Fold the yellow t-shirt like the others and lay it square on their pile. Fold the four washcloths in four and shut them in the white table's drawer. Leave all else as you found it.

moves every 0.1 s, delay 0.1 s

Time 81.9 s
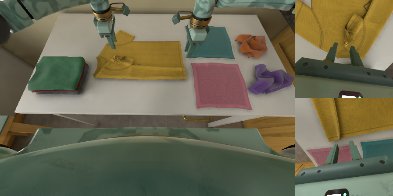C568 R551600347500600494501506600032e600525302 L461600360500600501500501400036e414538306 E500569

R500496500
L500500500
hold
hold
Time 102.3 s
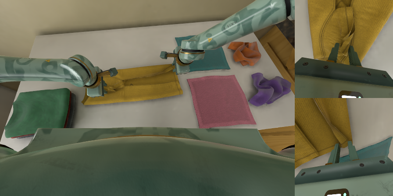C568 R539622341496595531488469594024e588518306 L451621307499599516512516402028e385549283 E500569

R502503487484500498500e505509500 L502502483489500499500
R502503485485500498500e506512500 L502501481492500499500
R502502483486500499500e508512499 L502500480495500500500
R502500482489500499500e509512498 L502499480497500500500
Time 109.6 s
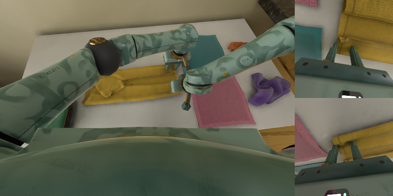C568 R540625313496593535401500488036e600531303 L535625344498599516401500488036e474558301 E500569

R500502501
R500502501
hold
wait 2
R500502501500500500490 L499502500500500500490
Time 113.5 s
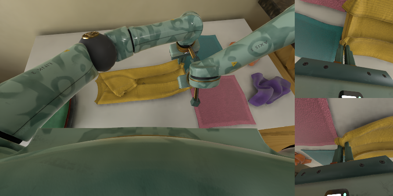C568 R550612314515591538403521488007e597514302 L545612345518597518403521488006e469554304 E500569

R489471499 L489471499
R487472499 L487472499
R484473498 L484473499
R482474498 L482474498e479484509
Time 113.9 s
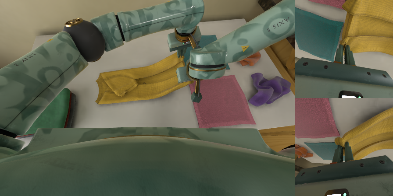C568 R545599314515591538403521488007e594506301 L540599345519597518403521488006e462549308 E500569

R480476497 L480476498
R478478497 L477478498
R476480497 L476479498
R474483497 L474482497
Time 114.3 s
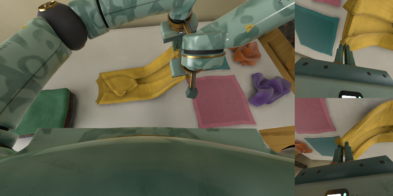C568 R536589312515591538403521488007e587500301 L531589344519597518403521488006e452543311 E500569

R473485497 L472485497
R472488497 L471488497
R472490497 L471490497
R477494497 L476494498
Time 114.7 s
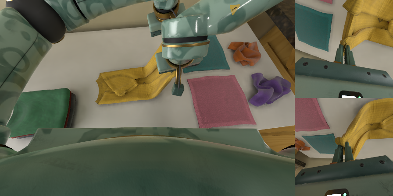C568 R525583311515591538403521488007e576497302 L519583342519597518403521488006e440540312 E500569

R484496497 L483497498
R492499498 L492499498
hold
hold
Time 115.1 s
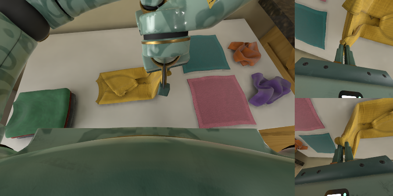C568 R519582310515591538403521488007e572497303 L513582341519597518403521488006e435539311 E500569

L500500500
hold
L500499500501500500500
hold
B499504500
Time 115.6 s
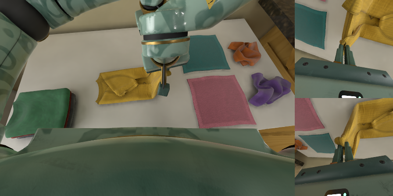C568 R519582311515591538403521488007e572497303 L513582341518597518403521488006e435539311 E500569

B498513500
R498499499 B496525500
B495536500
B493544500
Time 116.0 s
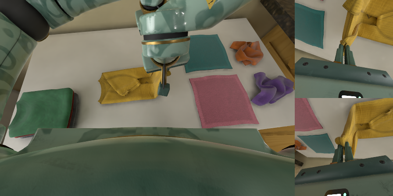C568 R519582310515591538403521488007e569497302 L513582341518597518403520488006e432539311 E500569

B492548500
B492548500
B493543500
B495536500
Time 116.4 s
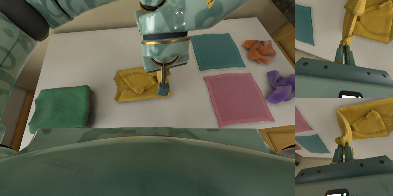C568 R519582311515591538403521488007e570497302 L513581342518597518403521488006e434539311 E500569

B496525501
B498513500
hold
hold
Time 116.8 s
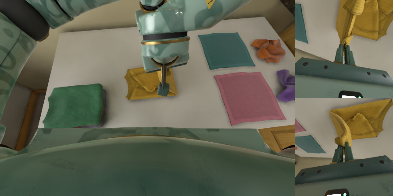C568 R519582311516591538403521488007e573497303 L513581342519597518403521488006e436539312 E500569

hold
hold
hold
hold
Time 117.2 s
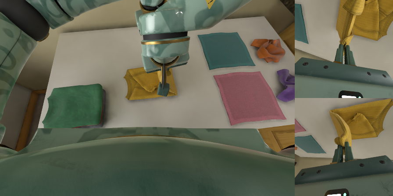C568 R519582311515591538403521488007e572497303 L513582341518597518403521488006e436539311 E500569

hold
hold
R494502498500500499500 L494502499500500499500
R487505497500500498500 L488505498500500498500
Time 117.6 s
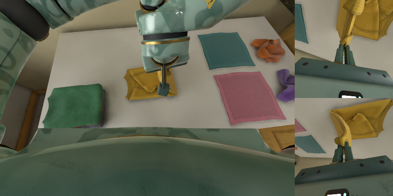C568 R518582311515591538403521488007e571497303 L513582341518597518403521488006e434540311 E500569

R480509496501500497500 L482509497501500497500
R477512495501500496500 L478512496501500496500
R477514495501500496500 L477516496501500496500
R478516495500500497500 L478517497500500496500
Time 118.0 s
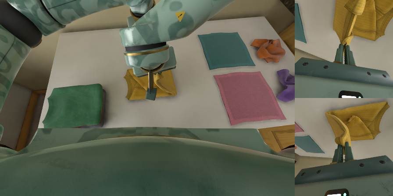C568 R510587309520590538404526488007e557500304 L505586340523595519404526488006e423546308 E500569

R479518496500500497500 L480518497500500496500
R480520496501500497500 L480520497501500496500
R481521496501500497500 L481521497501500497500
R483522496500500497500 L482522497500500497500
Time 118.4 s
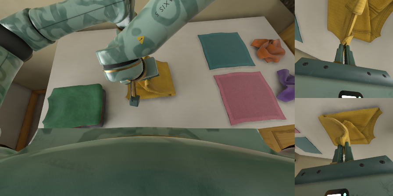C568 R501595307525589539406531489007e543507304 L496595339529594519406531489006e413554303 E500569

R484522496500500497500 L484523497500500496490
R485523497501499497500e478525499 L485523497501500496500
R485524497501499497500e482533501 L485524497501500497500
R487524497500500497500e487537502 L487525497501500497500
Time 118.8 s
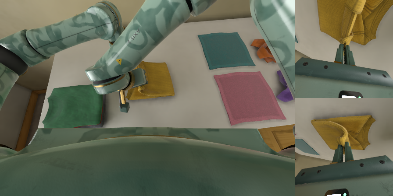C568 R494605306529587540407536489007e533517304 L490605338534592520407536489005e406561296 E500569

R489525497500500497500e488538500 L489526498500499496500
R490525497501500496500e487533497 L490525499500499496500
R493521498e489524496 L493520499501500497500
R496514499500499498500e493515497 L496515499501500498500
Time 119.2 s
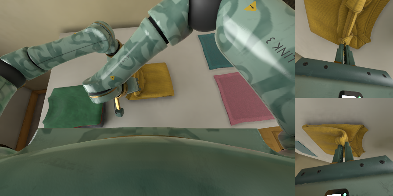C568 R489616305534585540409541489007e528531303 L485616337538590520409541489005e401567290 E500569

R499507499 L498507500
R500502499500500500500
hold
hold
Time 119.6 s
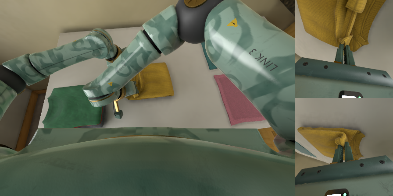C568 R489618306535585540410542489007e527533303 L484618337539590521410542489005e401568289 E500569

hold
hold
L501500500
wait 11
R500499499500500503540 L501498499500500503540
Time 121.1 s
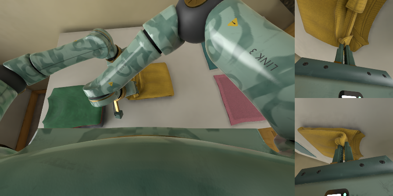C568 R489618306535585540410542489007e527533303 L484618337539590521410542489005e401568289 E500569

R500498499499500508540 L501497499499500507540
R501498500498500512540 L501497499498500512540
R501499500498500515540 L501498500498500515511
R502500500498500516540 L502500500498501517500
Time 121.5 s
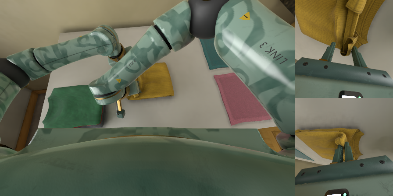C568 R489618305521590539404527488015e536533307 L484618337525595518405527488051e406565295 E500569

R502502500498500516537 L503502500498501517500
R501504500498500517500 L502504500499500516500
R500506499498500516500 L500505499499500515500
R496505498499500510500 L496504498499500510500
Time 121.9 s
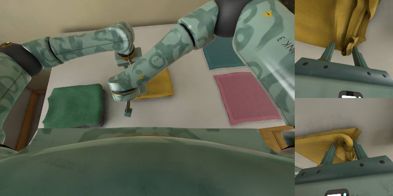C568 R489620306498593536401503488052e550537311 L485620337502599516401504488051e417561302 E500569

R490504498 L490503498
R483502498e487508497 L484503498
R480502497 L480503497
R479502497 L479502497
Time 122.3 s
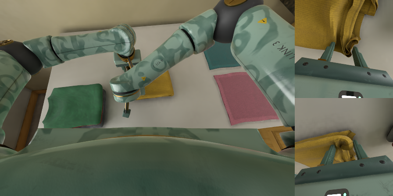C568 R484621305496593536401500488052e547540310 L479621336498599516401500488051e414561301 E500569

R478502497 L478502497
R478501496 L477502498
R479500496 L479500498
R483495498 L483495498
